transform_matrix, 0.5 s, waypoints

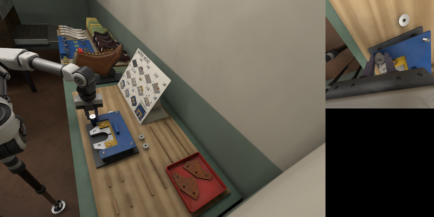R 506 157 85, 0 0 -100, 100 -8 0, 27. Base. Camera 533 -443 649, 39 65 -65, 91 -40 15
matrix: 0.082 0.997 0.003 0.506 0.997 -0.082 0.001 0.157 0.002 0.003 -1.000 0.085; gripper: 0.027
base: 0.000 0.000 0.000

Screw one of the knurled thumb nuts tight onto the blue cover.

matrix: 0.844 0.537 0.003 0.506 0.537 -0.844 -0.001 0.157 0.002 0.002 -1.000 0.085; gripper: 0.000
